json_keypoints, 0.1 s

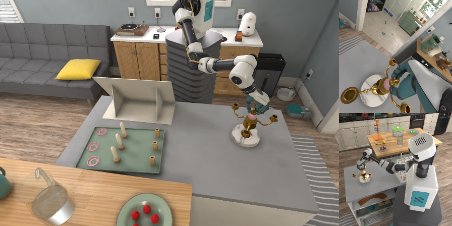R 598 -387 188, 0 0 -100, 85 53 0, 22, tips 15 28 124, 24 65 126, 6 66 126, -10 41 66, -21 39 59. Base. Camera 753 -1139 798, -50 54 -68, 75 66 -3
{"arm": {"points": [597.8, -386.2, 308.0, 579.7, -397.7, 188.0, 615.4, -375.4, 187.9], "thumb": [14.6, 28.0, 124.5], "index": [24.1, 64.5, 125.8], "middle": [6.5, 65.7, 126.0], "ring": [-9.6, 40.5, 65.8], "little": [-21.0, 38.7, 59.4]}, "base": [0.0, 0.0, 0.000]}

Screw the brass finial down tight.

{"arm": {"points": [598.1, -386.6, 307.0, 585.2, -388.0, 187.0, 610.1, -385.2, 187.0], "thumb": [15.6, 39.0, 121.5], "index": [23.1, 58.5, 123.8], "middle": [6.5, 59.7, 123.0], "ring": [-9.6, 40.6, 62.9], "little": [-20.0, 38.7, 56.4]}, "base": [0.0, 0.1, 0.000]}
